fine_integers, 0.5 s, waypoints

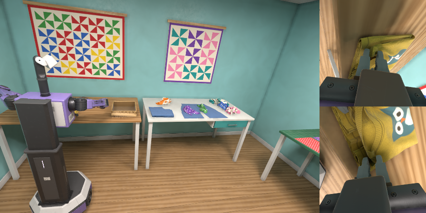R 396 -10 37, 61 20 -76, 79 -19 59, 16. L 399 111 37, 61 -23 -76, 79 15 59, 16. Base. Camera -1206 -683 881, 90 -17 -39, -14 -99 9
39596,-1044,3701,20321,18067,9174,1623,39894,11124,3663,16755,18083,3412,1588,0,0,0

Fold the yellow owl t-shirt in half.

39416,-1039,3779,20296,18050,9198,1623,39765,11100,3765,16743,18070,3434,1588,-5901,-1,16
